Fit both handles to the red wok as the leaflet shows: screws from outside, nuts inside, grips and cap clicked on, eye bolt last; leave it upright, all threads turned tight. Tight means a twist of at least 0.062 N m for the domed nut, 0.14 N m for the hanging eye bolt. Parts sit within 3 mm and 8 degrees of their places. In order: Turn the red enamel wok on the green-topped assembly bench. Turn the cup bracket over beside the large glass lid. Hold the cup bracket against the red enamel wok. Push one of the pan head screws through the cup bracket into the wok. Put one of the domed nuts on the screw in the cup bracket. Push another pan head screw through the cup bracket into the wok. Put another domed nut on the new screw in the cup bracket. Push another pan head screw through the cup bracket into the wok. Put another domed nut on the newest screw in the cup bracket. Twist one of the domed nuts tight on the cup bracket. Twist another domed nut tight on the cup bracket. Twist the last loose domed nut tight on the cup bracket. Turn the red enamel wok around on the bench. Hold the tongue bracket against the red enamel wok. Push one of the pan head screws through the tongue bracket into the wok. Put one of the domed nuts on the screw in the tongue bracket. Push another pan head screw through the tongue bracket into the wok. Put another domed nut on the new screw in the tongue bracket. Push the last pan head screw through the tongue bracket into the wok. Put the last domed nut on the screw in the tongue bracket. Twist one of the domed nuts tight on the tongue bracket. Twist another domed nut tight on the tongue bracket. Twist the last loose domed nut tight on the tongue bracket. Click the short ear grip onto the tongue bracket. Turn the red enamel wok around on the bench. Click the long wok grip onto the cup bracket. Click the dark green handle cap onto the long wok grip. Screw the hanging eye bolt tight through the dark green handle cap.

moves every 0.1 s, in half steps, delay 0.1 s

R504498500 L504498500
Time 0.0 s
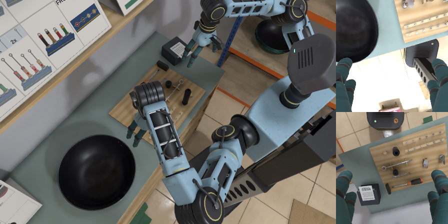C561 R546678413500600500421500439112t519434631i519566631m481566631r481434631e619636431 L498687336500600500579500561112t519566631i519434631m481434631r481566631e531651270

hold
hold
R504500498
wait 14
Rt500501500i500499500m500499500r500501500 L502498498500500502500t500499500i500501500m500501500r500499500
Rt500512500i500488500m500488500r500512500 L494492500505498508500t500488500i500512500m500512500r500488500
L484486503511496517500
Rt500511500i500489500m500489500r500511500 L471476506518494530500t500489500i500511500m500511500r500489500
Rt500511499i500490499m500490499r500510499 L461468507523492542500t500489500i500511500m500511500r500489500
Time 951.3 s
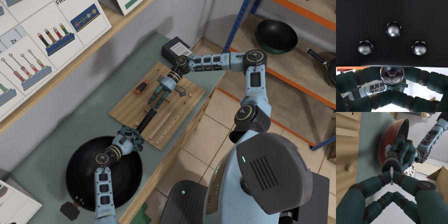C561 R504730386442531424494406467000t519498630i519502631m481506630r481496630e605685409 L487742356556537574420500560019t519518608i519482607m481496607r481504606e480699245

R512518497415546387500
R515516493417546387500
R519514491415546389500
R519510488415546389500
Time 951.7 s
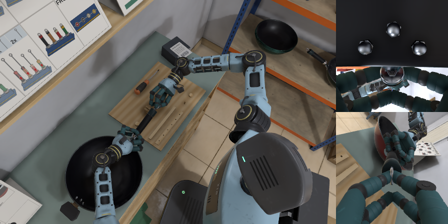C561 R505734386443531424436426518000t519498630i519502630m481506630r481496630e605686409 L487742356556537574420500560019t519518608i519482607m481496607r481504606e480699245

R519506488418542395500
R515502489442530423500
R509500493468516455500
R504498496487506483500
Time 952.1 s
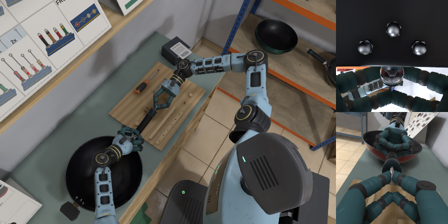C561 R507735385443531424418481554000t519498630i519502631m481506630r481496630e606684409 L487742356556537574420500560019t519518608i519482607m481496607r481504606e480699245

R502498496 Lt500482486i500525475
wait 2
R502498496500500500500t500514491i500475483m500476485r500523485
Rt500500497i500493493m500492494r500507494
Rt500484501i500514500m500511500r500487500
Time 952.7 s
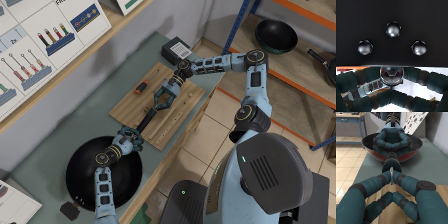C561 R508736384443531424419496559000t519498630i519502630m481506630r481496630e606684409 L487742356556537574420500560019t519518608i519482607m481496607r481504606e480699245

R502498498t500478502i500523501m500518501r500480501
Rt500478502i500526502m500517502
Rt500489501i500515501
Rt500497500i500506500
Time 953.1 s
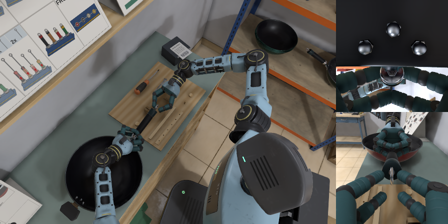C561 R508735384443531424419496559018t519481631i519515631m481517630r481484630e606684409 L487742356556537574420500560019t519518608i519482608m481496607r481504606e480699245

hold
hold
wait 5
R498498500514494519500
R494496504540480551500
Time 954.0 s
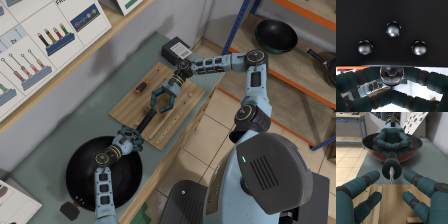C561 R508736384443531424419496559034t519475631i519525631m481524631r481476631e606684409 L487742356556537574420500560019t519518608i519482608m481496607r481504606e480699245

R487492507563466583500
R485488507578458601500
R484486505584456607500
R486482503585456611500
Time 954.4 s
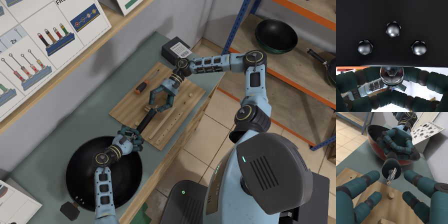C561 R506735386443531424421454540034t519475631i519525631m481524631r481476631e605685409 L487742356556537574420500560019t519518608i519482608m481496607r481504606e480699245

R488480499585454611500
R492478497585454611500
R495476494585454611500
R499476490585454611500
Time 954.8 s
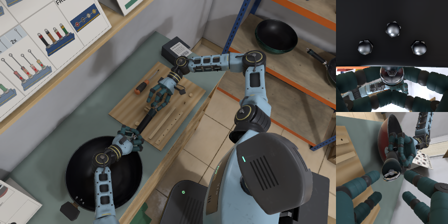C561 R504732386443531424470406484034t519475631i519525631m481524631r481476631e604686409 L487742356556537574420500560019t519518608i519482608m481496607r481504606e480699245

R503476488585454611500
R507478485585454611500
R509480485585454611500
R513484483585454611500
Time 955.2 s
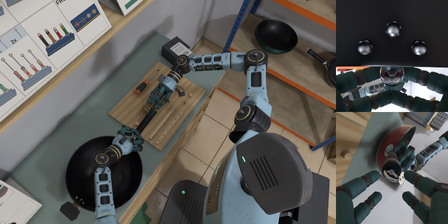C561 R504728385443531424535426443034t519475631i519525631m481524631r481476631e605684409 L487742356556537574420500560019t519518608i519482608m481496607r481504606e480699245

R516488481585454611500
R518492481585454611500
R519496484585454611500
R521502484585454611500
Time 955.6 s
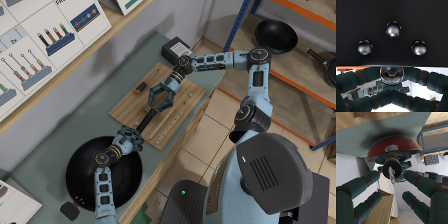C561 R506727382443531424578492438034t519475631i519525631m481524631r481476631e607681409 L487742356556537574420500560019t519518608i519482608m481496607r481504606e480699245

R521506486585454611500
R521510488585454611500
R519514491585454611500
R517516493585454611500
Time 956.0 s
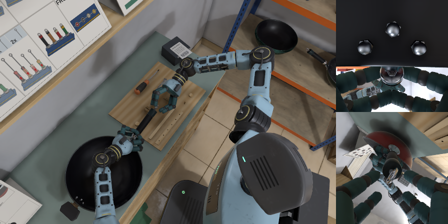C561 R509728381442531424572564472034t519475631i519525631m481524631r481476631e609678408 L487742356556537574420500560019t519518608i519482608m481496607r481504606e480699245

R512518495585454611500
R510520499585454611500
R506520502585454611500
R504520506585454611500
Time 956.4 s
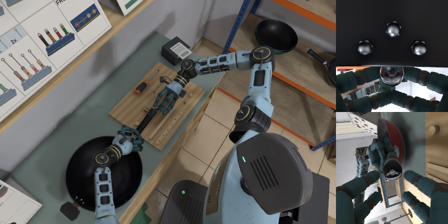C561 R511731380442531424520595523034t519475631i519525631m481524631r481476631e610678408 L487742356556537574420500560019t519518608i519482608m481496607r481504606e480699245

R497518508585454611500
R495518510585454611500
R493514507573462594500
R496508504547474560500
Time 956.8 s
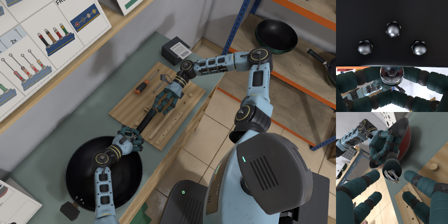C561 R511734382443531424456567560034t519475631i519525631m481524631r481476631e608680408 L487742356556537574420500560019t519518608i519482608m481496607r481504606e480699245

R498502500524488530500
hold
hold
R502498498
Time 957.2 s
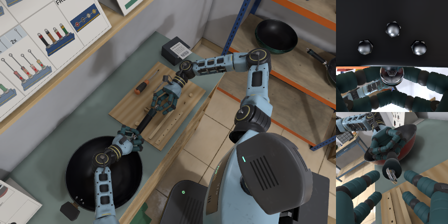C561 R510735383443531424440547565034t519475631i519525631m481524631r481476631e608682409 L487742356556537574420500560019t519518608i519482608m481496607r481504606e480699245

hold
Rt500505500i500495500m500496500r500504500
hold
R502498498t500505500m500496500r500504500
Rt500505500i500495500m500496500r500504500
Rt500505500i500495500m500496500r500504500
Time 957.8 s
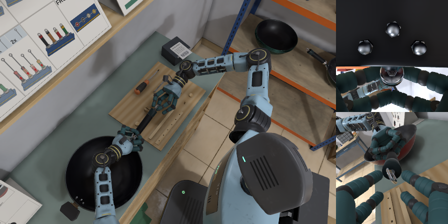C561 R510735383443531424440547565025t519480631i519521631m481521631r481479631e608682409 L487742356556537574420500560019t519518608i519482608m481496607r481504606e480699245

Rt500505500m500496500r500504500
Rt500505500i500495500m500496500r500504500
Rt500505500i500496500m500496500r500504500
Rt500505500i500496500m500496500r500504500
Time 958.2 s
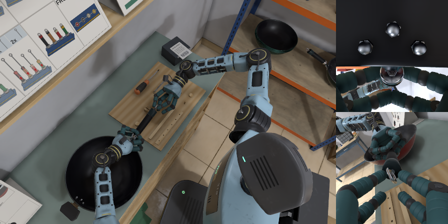C561 R510735383443531424440547565015t519485631i519517631m481517631r481483631e608682409 L487742356556537574420500560019t519518608i519482608m481496607r481504606e480699245

Rt500505500i500495500m500496500r500504500
Rt500505500m500496500r500504500
Rt500505500i500495500m500496500r500504500
Rt500504500i500495500m500496500r500504500
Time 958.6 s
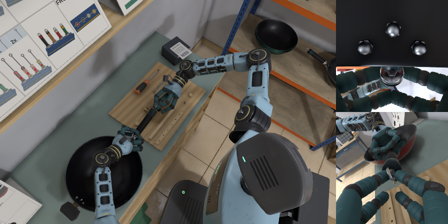C561 R510735383443531424440547565003t519491631i519511631m481512631r481488631e608682409 L487742356556537574420500560019t519518608i519482608m481496607r481504606e480699245

Rt500503500i500495500m500496500r500504500
Ri500495500m500496501r500504501
Rt500502499i500498499m500499500r500500501
Rt500509496i500489495m500491496r500509496
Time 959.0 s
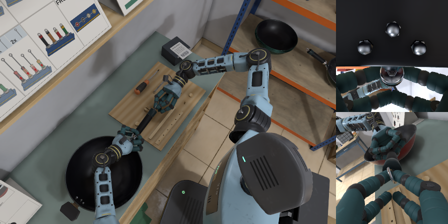C561 R510735383443531424440547565000t519494632i519508632m481508631r481492631e608682409 L487742356556537574420500560019t519518608i519482608m481496607r481504606e480699245

Rt500512494i500483491m500485492r500514492
Rt500512495i500484492m500486493
Ri500486493m500486493r500514493
Rt500510495i500486493m500484492r500515492
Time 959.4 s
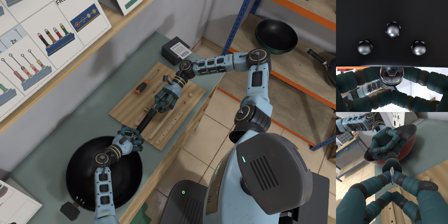C561 R510735383443531424440547564000t519499630i519503630m481506630r481494630e608682409 L487742356556537574420500560019t519518608i519482608m481496607r481504606e480699245

Rt500511494i500484491m500483491r500517491
Rt500512493i500482489m500480489r500520489
Rt500514492i500479487m500478487r500522487
Rt500516490i500476484m500475484r500525484
Rt500517489i500475483m500474483r500526483
Rt500518489i500474482m500473482r500527482
hold
R504496496496502494500
R507494493475514466500
R509488489447528432500
